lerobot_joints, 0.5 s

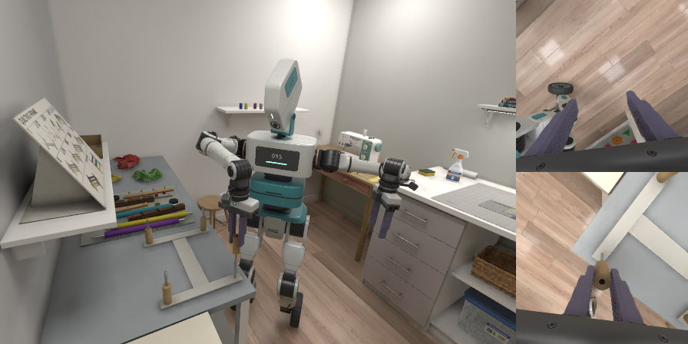R joints 108 5 -108 55 -66 88 63, 566 -40 172, 0 0 -100, -27 -96 0, 25. L joints 123 97 -103 120 -83 109 -50, 301 451 174, 0 0 -100, 97 26 0, 80. Torso joints 323. Base. Camera 1283 189 709, -91 -22 -35, -26 96 7
{"right_j1.pos": 107.6, "right_j2.pos": 4.6, "right_j3.pos": -107.5, "right_j4.pos": 54.7, "right_j5.pos": -66.5, "right_j6.pos": 87.6, "right_j7.pos": 62.6, "right_grip.pos": 20, "left_j1.pos": 123.4, "left_j2.pos": 97.3, "left_j3.pos": -103.4, "left_j4.pos": 120.3, "left_j5.pos": -83.2, "left_j6.pos": 109.2, "left_j7.pos": -50.5, "left_grip.pos": 63, "t1.pos": 322.6, "forward.pos": 0.0, "left.pos": 0.0, "turn_left.pos": 0.0}

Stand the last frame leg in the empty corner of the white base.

{"right_j1.pos": 106.6, "right_j2.pos": 4.8, "right_j3.pos": -108.0, "right_j4.pos": 55.5, "right_j5.pos": -67.0, "right_j6.pos": 86.4, "right_j7.pos": 63.0, "right_grip.pos": 12, "left_j1.pos": 123.4, "left_j2.pos": 97.1, "left_j3.pos": -103.5, "left_j4.pos": 120.2, "left_j5.pos": -83.2, "left_j6.pos": 109.1, "left_j7.pos": -50.5, "left_grip.pos": 63, "t1.pos": 322.5, "forward.pos": 0.3, "left.pos": -0.1, "turn_left.pos": 0.0}
